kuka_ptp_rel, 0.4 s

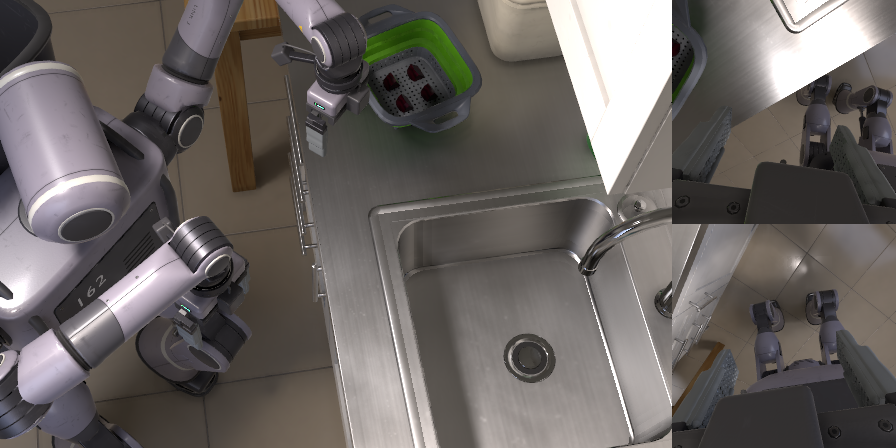R joints 136 4 -95 78 -44 98 -104, 341 20 1108, 0 0 -100, 0 -100 0, 94. L joints 8 131 20 104 -42 103 -153, 299 369 1119, 0 0 -100, 4 -100 0, 94. Torso joints 269. Camera 786 -345 2480, -25 37 -89, 81 58 1

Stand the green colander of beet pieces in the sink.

L: PTP_REL {A1 3.46, A2 -1.96, A3 -0.38, A4 1.63, A5 -3.20, A6 0.38, A7 18.76}
